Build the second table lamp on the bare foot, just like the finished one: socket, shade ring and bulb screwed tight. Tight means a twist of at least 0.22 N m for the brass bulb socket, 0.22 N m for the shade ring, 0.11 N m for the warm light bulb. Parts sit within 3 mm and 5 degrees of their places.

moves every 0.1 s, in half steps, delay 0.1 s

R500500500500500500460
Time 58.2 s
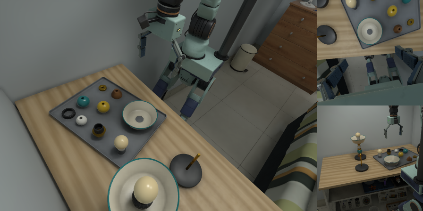C549 R515590374501600500421500562138e561493444

R496506504500502500460
R488514508500504500460
R477530516500506500460
R463548527500506500460
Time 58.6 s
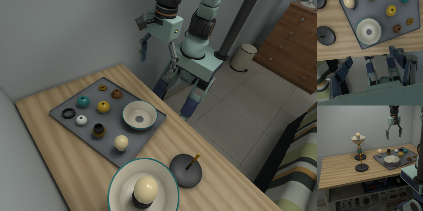C549 R513592375501600500422500563107e560493443

R448566536500508500500
R440580544500508500500
R437586547499510501500
R434588547500510503500
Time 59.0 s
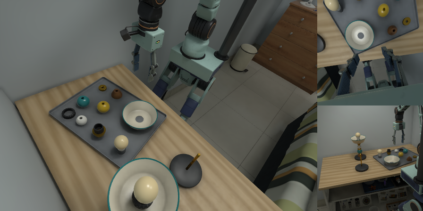C549 R503606382502600501426501567074e555495439

R434588547500510503500
R434588547500512503500
R435586548499512501500
R435586548499510501500
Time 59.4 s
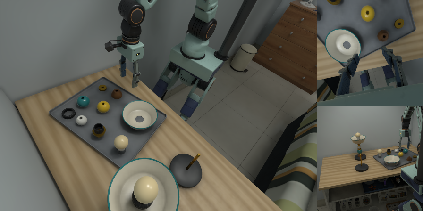C549 R486628394501600500433500574074e544500432

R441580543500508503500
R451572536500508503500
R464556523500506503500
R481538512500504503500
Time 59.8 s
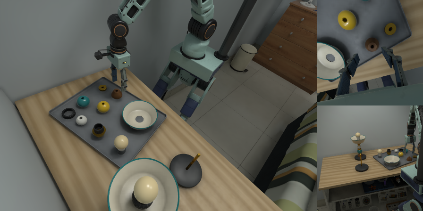C549 R474645402501600500438501578074e529508427

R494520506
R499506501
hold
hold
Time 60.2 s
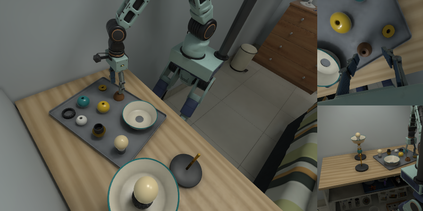C549 R473649403500600500439500579074e525511425

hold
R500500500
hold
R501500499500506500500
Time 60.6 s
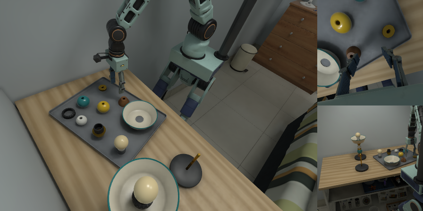C549 R473649403500600500439500579074e525511425

R506496492500528500500
R512490483500548500500
R525482468499558499500
R535476456499564499500
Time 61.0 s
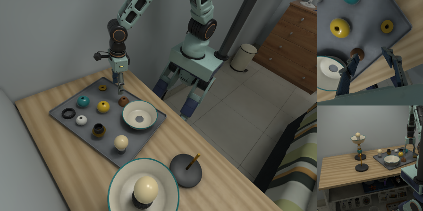C549 R475647401500600500460500592074e527511423

R538480450500570500500
R535488456500572500500
R522498471500554500500
R509506486500528500500
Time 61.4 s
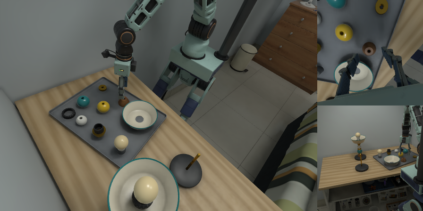C549 R483644391500600500511500599074e537509417

R502508496500512500500
hold
hold
R500502500
R500508500
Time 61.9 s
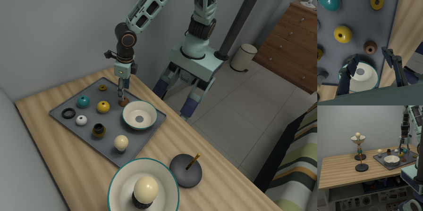C549 R483645390500600500519500598074e538510415

R501518501
R501532501
R500546500
R500552500
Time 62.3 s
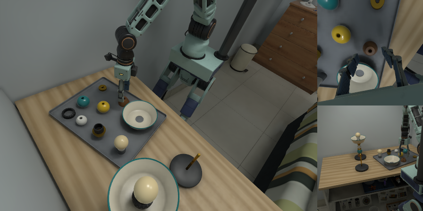C549 R483649390500600500519500598074e536512413

R500550500
R500536500
R500522500
R500510500
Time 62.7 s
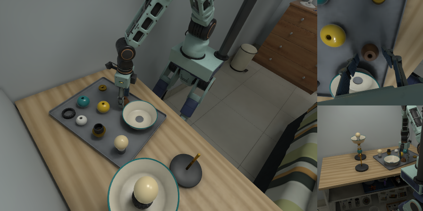C549 R483658390500600501519499598074e530517409

hold
R500500500
R500500500500500500473
hold
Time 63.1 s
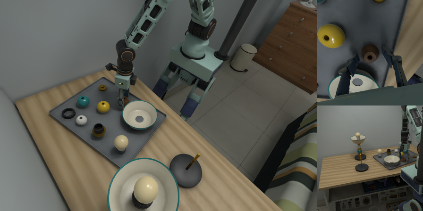C549 R483660390500600500519500598074e530518409

hold
hold
hold
hold
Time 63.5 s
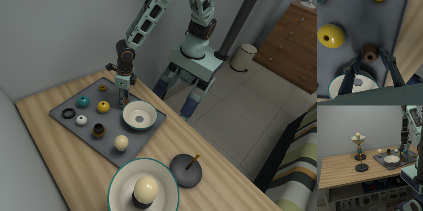C549 R483660390500600500519500598055e530518409

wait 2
R500488500
R500472500
R501448499
R503426497
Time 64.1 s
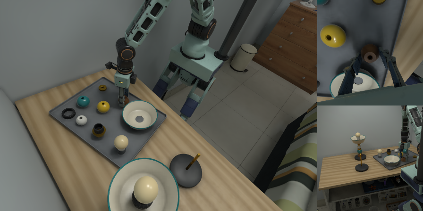C549 R483658390500600500519500598055e531516410

R510408490
R522400476
R539414454
R555436433
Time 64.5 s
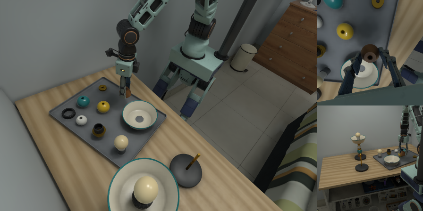C549 R486638388499600500519500598055e542507417

R566458418
R573474411499500499500
R574482410
R576482411
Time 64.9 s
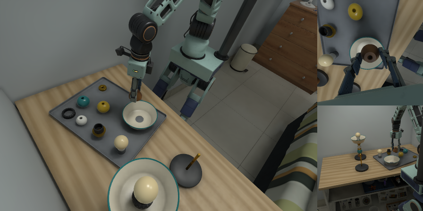C549 R500628371499600500519500598055e553504417

R574482410
R574482410
R573482411
R573482411
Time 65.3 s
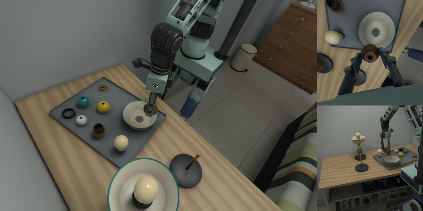C549 R517624352500600501519499598055e560505411

R574482413
R574482413
R574482413
R571484413
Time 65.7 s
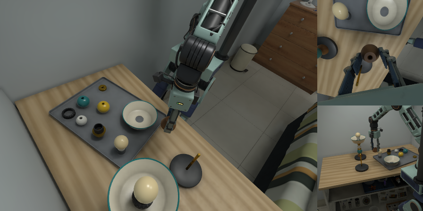C549 R533620333500600501519499598055e566510404

R564486422
R554486435
R538490456
R522496474
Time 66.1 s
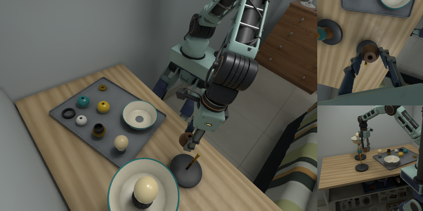C549 R548616316500600501519499598055e571517395

R509498489
hold
hold
hold
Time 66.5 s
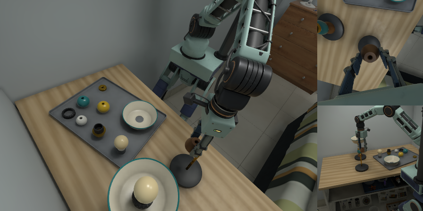C549 R551616312500600500519500598055e572519394

R507500493
R519502485
R527508479
R529512478
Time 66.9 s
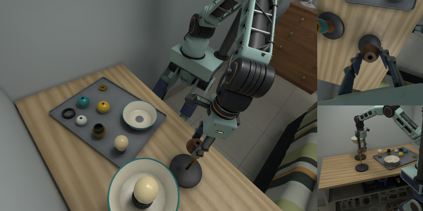C549 R553616311500600500519500598055e572520393

R519516485
R507522493497500500500
R501530499
R500542500
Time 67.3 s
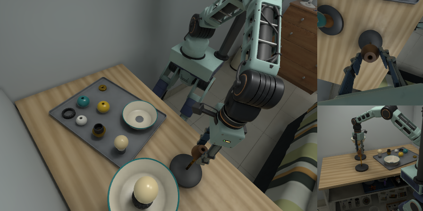C549 R557620308500600500519500598055e574523390

R500562500
R500580500e508530476
R500586500500500500500
R501586501
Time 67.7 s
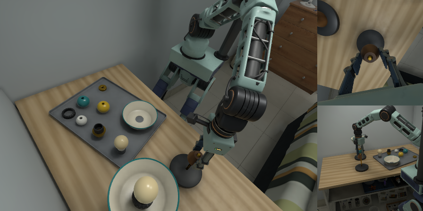C549 R557633308500600500519500598055e575527387

R501580501
R501572501
R501552501
R501532501500500500517
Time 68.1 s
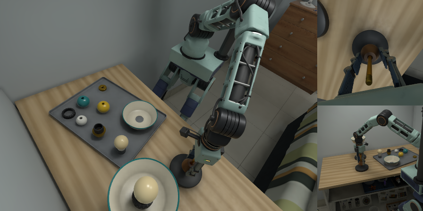C549 R557651308500600500519500598055e575535381

R500514500
hold
hold
hold
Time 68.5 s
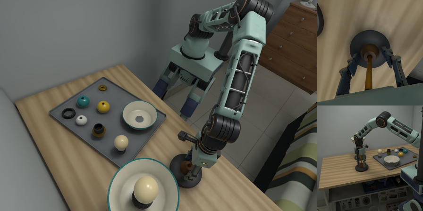C549 R557655308500600500519500598072e575537380

hold
R500488500
R500472500
R501446501500498500500
R501424501
